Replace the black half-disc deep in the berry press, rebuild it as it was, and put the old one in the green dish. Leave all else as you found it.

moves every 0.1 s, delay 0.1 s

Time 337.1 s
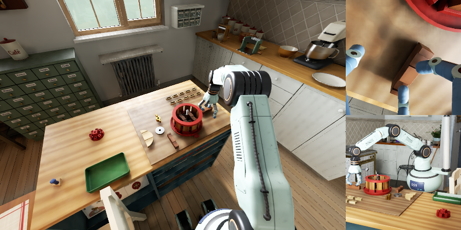C547 R561651411500600500451500587071t500427647i524514637m474515637e554552331

R500486500i503502502m498501502
R500488500i503502502m498501502
R500493500i503502502
Rm498501501
Ri502501501m498501501
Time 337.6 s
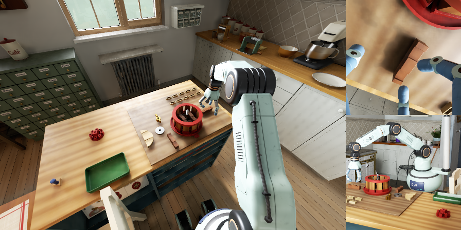C547 R561645411500600500451500587077t500427647i529517640m471517640e554550330

Ri502501501m498501501
R499498500t500514500i500500495m500500495
R498489499t500522500
R496480497500499500500t500521500i499500495m500499495
R488474491500489500500t500515500i499499496m501499496
R480472486500478500500t500511498i499499497
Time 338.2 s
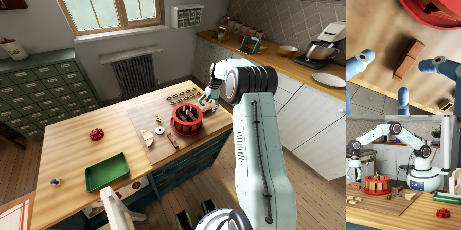C547 R560641410500600500451500587064t500446647i529517636m471517636e553547329

R477478484500469500500t500512494
R476486484499462500500t500512490
R478491484499459500500t500510489
R478492485499458500500
R479492485500459500500t500504495
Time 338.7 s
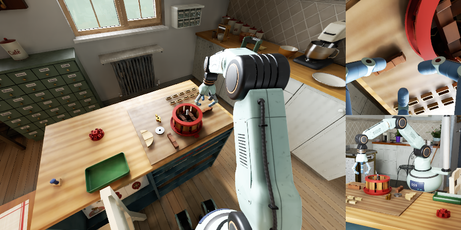C547 R547630401500600500407500536049t500465636i528516633m472516633e546535319

R478492485500459501500t500504500i494497497m506497497
R478491484500460500500t500499502i500500499m500500499
R477490484499462500500t500501499i499500499m501500499
R479492486499470500500t500499498i503502501m497502501
R484494489500480500500
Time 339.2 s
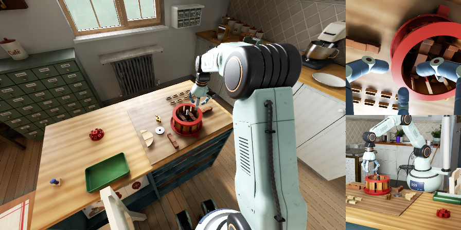C547 R536625394500600500405500468045t500467635i526515632m474515632e543529313

R492496494500490500500t500500499
R498499498
hold
hold
R500500500t500489505
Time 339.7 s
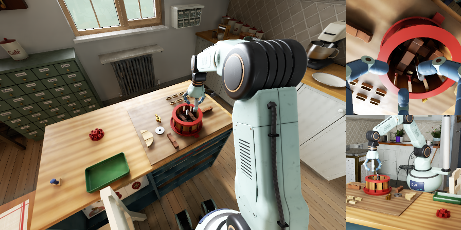C547 R532624391500600500413500451048t500468633i528516632m472516632e541527311

Rt500477509
Rt500478508
Rt500482506
Rt500490503
hold
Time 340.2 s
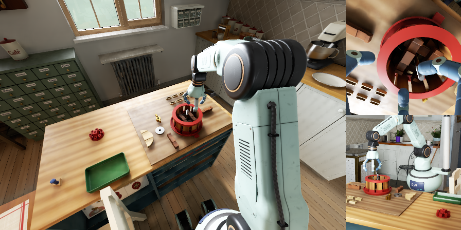C547 R532624391500600500413500451066t500441644i528516632m472516632e541527311

Rt500495502
Rt500493502
Rt500492502
hold
Rt500497501
hold
R500502500
R500512501500499500500
R501523501t500499500
R501531501
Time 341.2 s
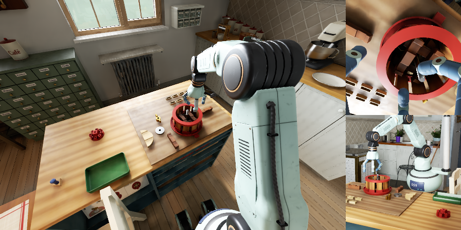C547 R532627391500600500413500451073t500431647i528516632m472516632e541529313

R500534500t500499500
R500528500t500499500
R500518500
R500508499
R500502500
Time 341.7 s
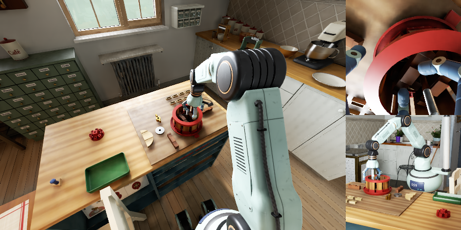C547 R532641391500600500413500451074t500429646i528516632m472516632e540533317

hold
R500500500
Ri497498502m503498502
hold
Ri497498502m503498502
Ri493496496m507496496
Ri493496496m507496496
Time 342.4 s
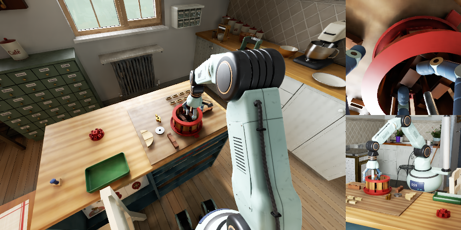C547 R532641391500600500413500451070t500429646i525515634m475515634e540533317

Ri493496496m507496496
Ri493497496m507497496
hold
Rt500501500
Rt500502500
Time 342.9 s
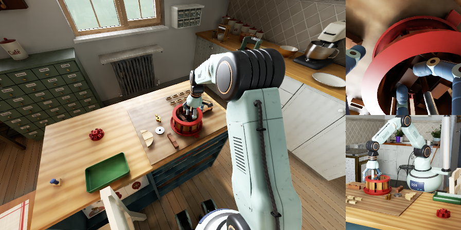C547 R532641391500600500413500451065t500429647i523511632m477511632e540533317

hold
hold
R500492500i495499498m505500498
R500483500
R500471500
R500460500
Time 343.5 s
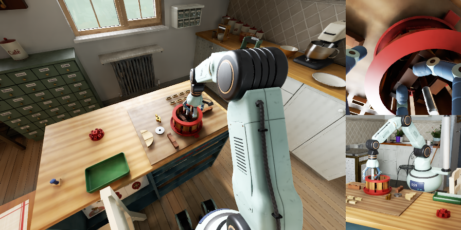C547 R532638391500600500413500451063t500431646i523511632m478511632e540532315

R501449500i495500498
R504447501500502500500i496500498
R518465505500513500500
R531488509499527500500
R533506510499537501500
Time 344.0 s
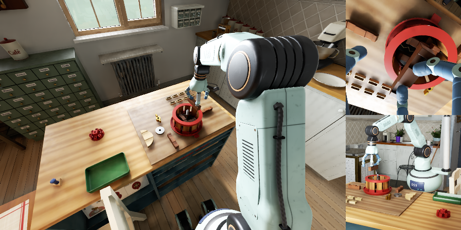C547 R536614392500600501409500458063t500431646i523511632m478511632e543525309

R530513509500542500500
R526515507500543500500
R525515506500543500500
R526514507500544499500
R526516507500544499500
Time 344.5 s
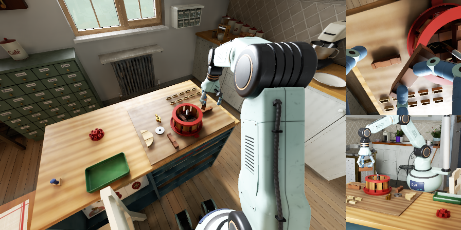C547 R552620396499600500406500534063t500431646i523511632m478511632e549529314

R528521508500543500500
R529527508500539500500
R522540506500525500500
R512550503
R504548501
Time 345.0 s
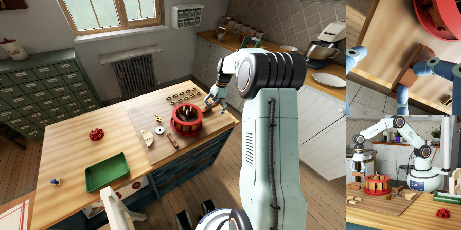C547 R566635400500600499451500587063t500431646i523511632m478511632e555537321

R501538500501500499500
R500526499
R499515500
R499508500
hold
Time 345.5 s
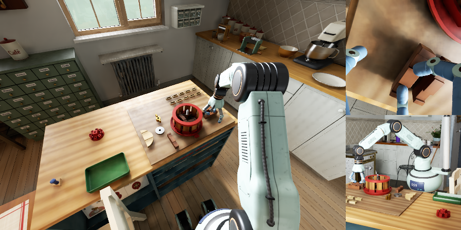C547 R567654400500600500452500588063t500431646i523511632m478511632e556545327

hold
Ri502501499m498501499
hold
Ri503504502m496504502
Ri503504502m496504502
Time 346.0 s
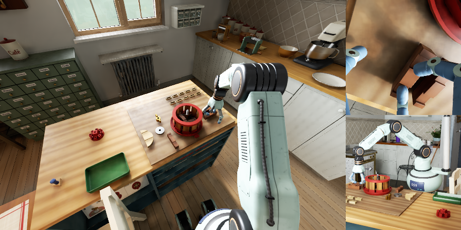C547 R567654400500600500452500588065t500431646i524511631m477511631e556545327

hold
Ri500501501m500501501
Ri498499501m501499501
Rm502499501
Ri498499501m502499501
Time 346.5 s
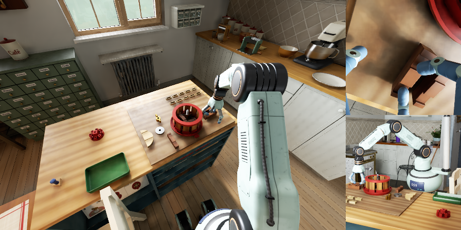C547 R567654400500600500452500588070t500431647i526515633m474515633e556545327

Rt500498500m501500501
Ri500500501m500500501
Ri501501501m500500501
R500499500t500499500i501501501m499500501
R500495500i501501501m499500501
R500491500i501500501m499501501
R500487500i501500501m499501501
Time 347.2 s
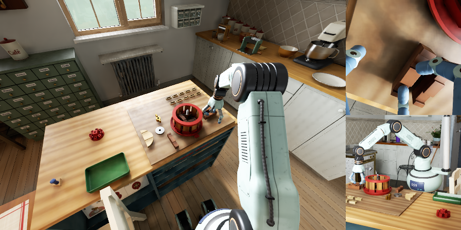C547 R567653400500600500452500588070t500429647i525515635m475514635e556544327

R500485500i501500501m499501501
R500485501t500499500i501501501m499500501
R500488500m499500501
R500493500i501501501m499500501
Rt500499500m499501501
